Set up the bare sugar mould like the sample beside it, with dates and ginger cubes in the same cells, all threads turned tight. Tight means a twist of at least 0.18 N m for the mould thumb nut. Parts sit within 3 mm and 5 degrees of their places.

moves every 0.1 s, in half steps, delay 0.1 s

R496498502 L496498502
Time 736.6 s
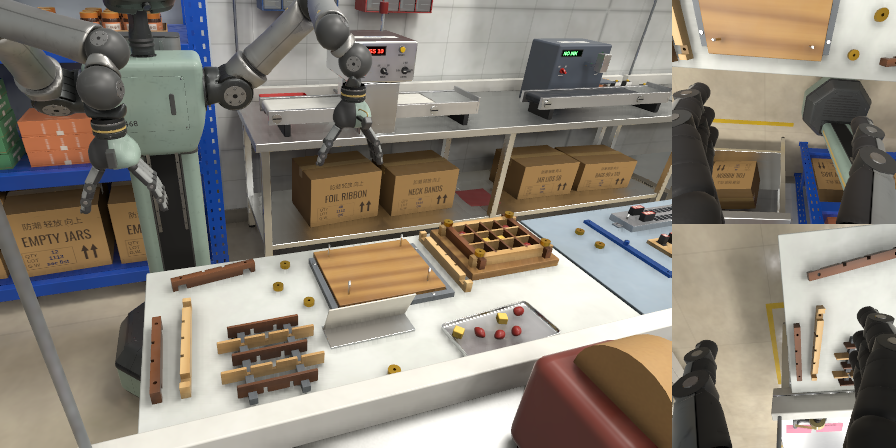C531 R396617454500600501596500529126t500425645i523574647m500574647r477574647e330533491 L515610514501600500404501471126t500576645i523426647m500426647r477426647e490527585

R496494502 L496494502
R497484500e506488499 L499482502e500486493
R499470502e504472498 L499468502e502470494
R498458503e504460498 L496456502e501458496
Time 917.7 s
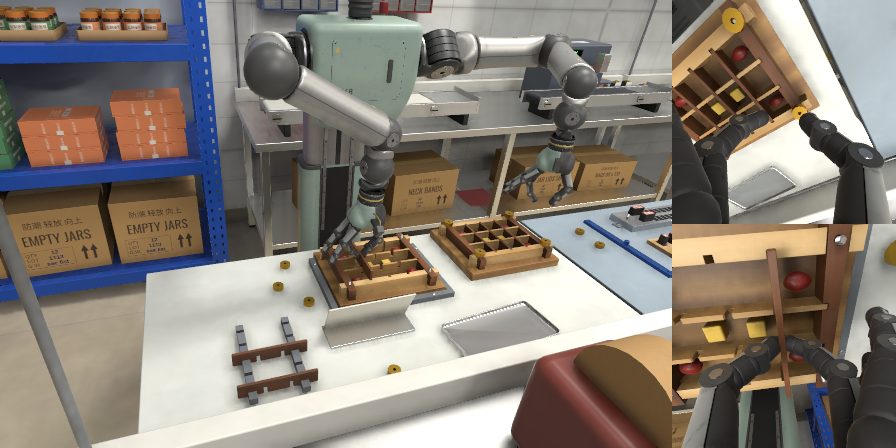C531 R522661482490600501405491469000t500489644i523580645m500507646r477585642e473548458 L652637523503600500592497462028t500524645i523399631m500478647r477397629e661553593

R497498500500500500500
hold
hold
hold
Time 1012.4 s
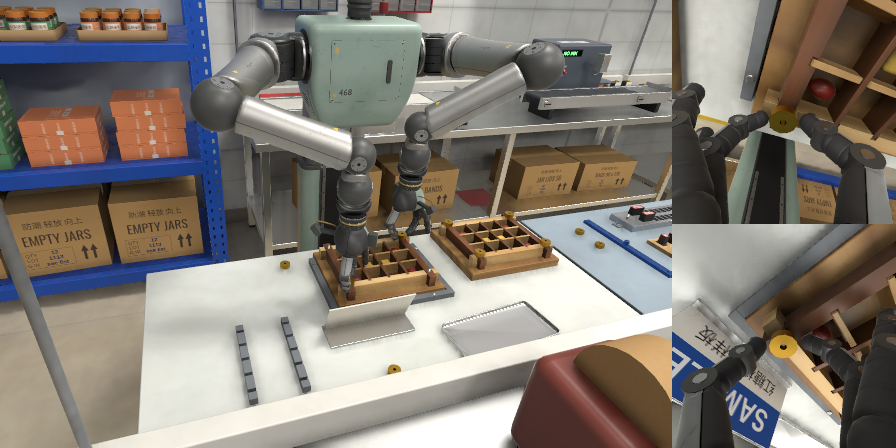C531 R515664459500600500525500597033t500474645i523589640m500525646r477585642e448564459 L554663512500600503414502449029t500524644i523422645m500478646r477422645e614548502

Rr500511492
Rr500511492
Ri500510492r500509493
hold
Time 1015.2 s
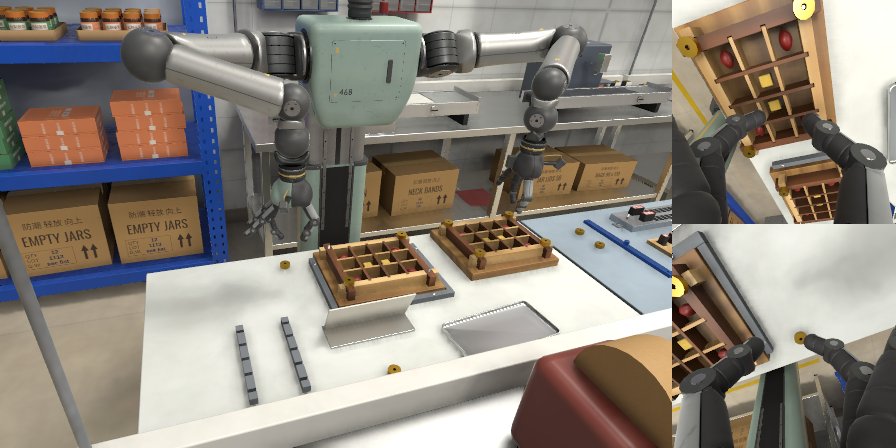C531 R481644473499600500400499505037t500472645i523600631m500527646r477602629e413546474 L629637514503600499492500400034t500527645i523397629m500475646r477398629e662545576

hold
hold
B496500500
B483501500
B468501500
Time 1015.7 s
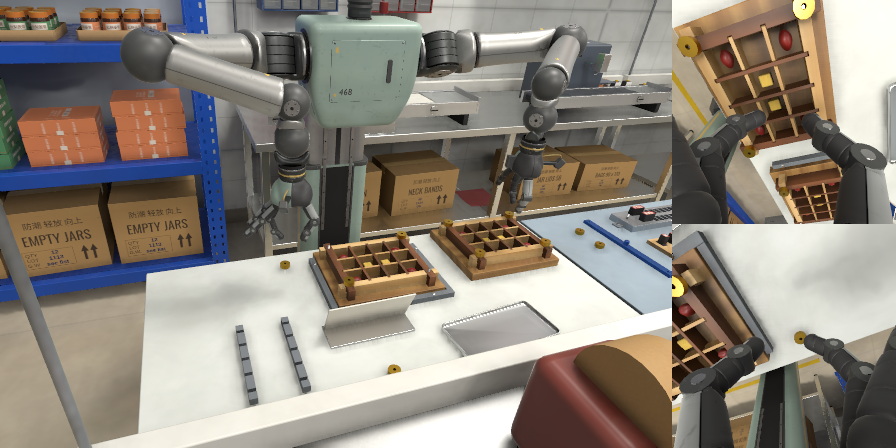C531 R481644473499600500400499505037t500472645i523600631m500527646r477602629e413546474 L629637514503600500492500400034t500527645i523397629m500475646r477398629e661545576

B458501500
B459501500
B468501500
B485501500
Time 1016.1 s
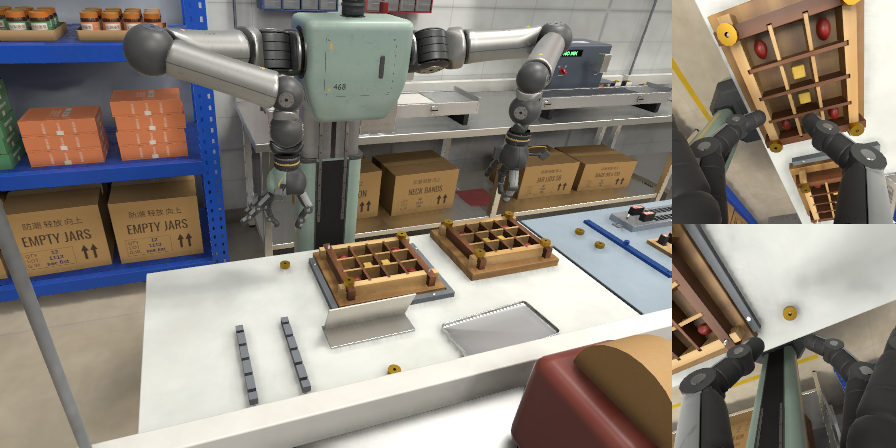C531 R476643490500600500400500505037t500472645i523600631m500527646r477602629e408546490 L624637531503600499492499400034t500527645i523397629m500475646r477398629e657545592

R505506484503500500500
hold
hold
hold
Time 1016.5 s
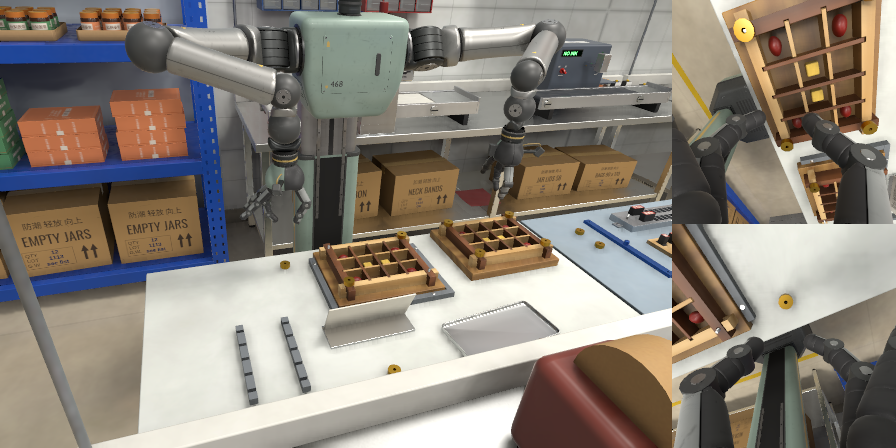C531 R476644492500600501400500505037t500472645i523600631m500527646r477602629e408546493 L624638533503600500492500400034t500527645i523397629m500475646r477398629e656545595

hold
hold
hold
hold
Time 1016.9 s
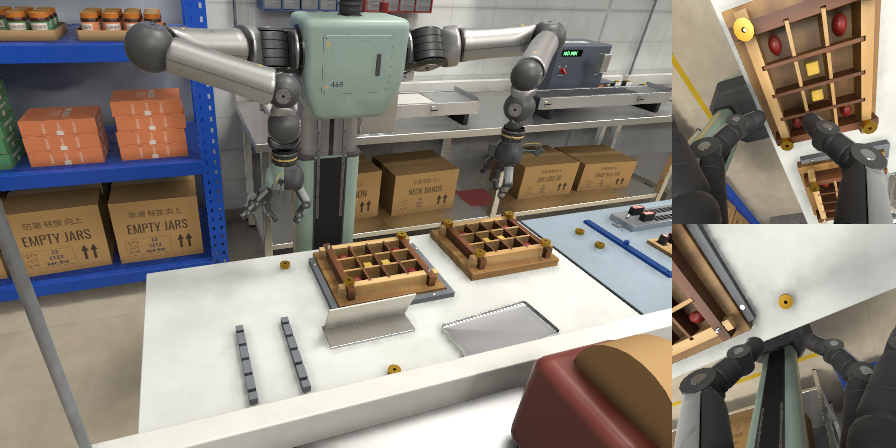C531 R475643493500600500400500505037t500472645i523600631m500527646r477602629e407546493 L624637534503600499492499400034t500527645i523397629m500475646r477398629e656545595

hold
R499518502
R498536503
R498554503
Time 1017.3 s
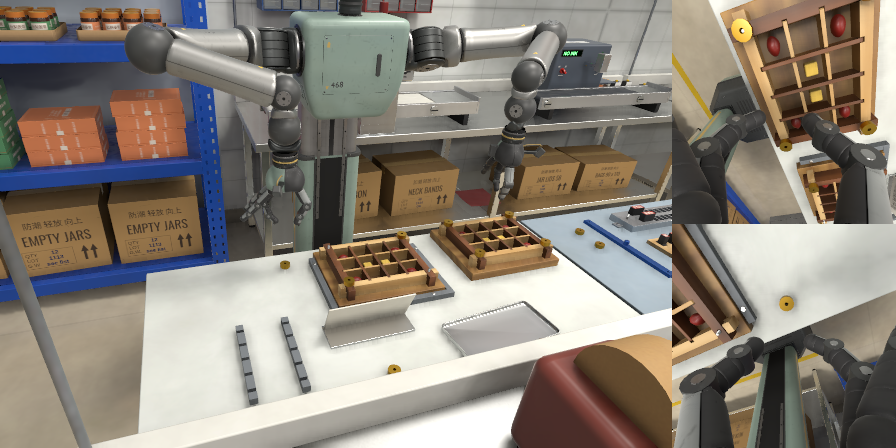C531 R475645492500600501400500505037t500472645i523600631m500527646r477602629e408547493 L624637533503600500492500400034t500527645i523397629m500475646r477398629e656545595

R497564500
R498566499
R500558500
R499544502
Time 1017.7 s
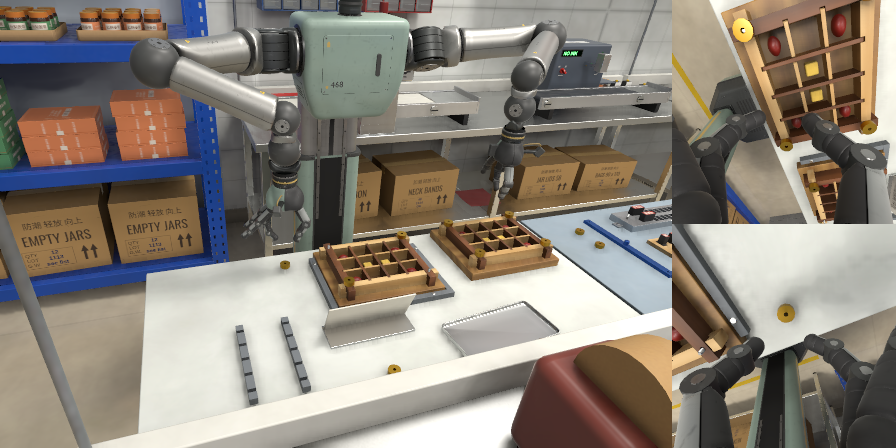C531 R475658492500600501400500505037t500472645i523600631m500527646r477602629e410554491 L624637534503600499492500400034t500527645i523397629m500475646r477398629e656545595

R498528503
R499512502
hold
R499500502
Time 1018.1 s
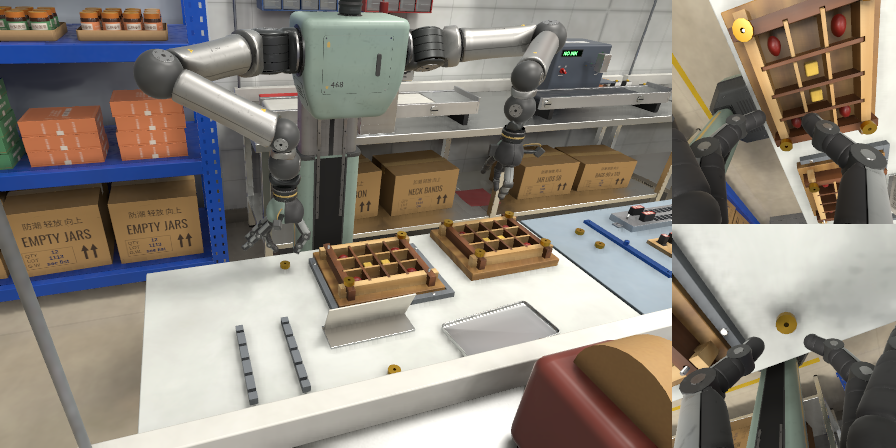C531 R475666492500600501400500505037t500472645i523600631m500527646r477602629e411558490 L624637534503600499492500400034t500527645i523397629m500475646r477398629e656545595

Re502494497
hold
hold
R498514503
